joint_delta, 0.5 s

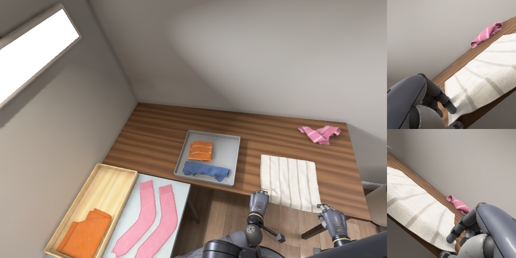R joints -7 53 -58 128 -61 -56 95, 380 -163 4, 61 9 -79, 78 12 61, 5, tips 15 33 124, 15 62 125, 6 44 74, -10 40 65, -21 39 59. L joints -10 32 -50 126 -48 -51 67, 395 77 4, 54 -10 -84, -82 16 -55, 4, tips 16 -34 123, 16 -62 124, 7 -43 73, -10 -40 65, -21 -39 59. Torso joints 671. Base. Camera 54 213 972, 58 24 -78, 21 -97 -14

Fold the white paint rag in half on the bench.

R523507506530615491425495t503524491i505475490m500500495r500500495l501501496 L532500497523609448426496t500496499i500506500m500499497r500500497l501499497 B500500500
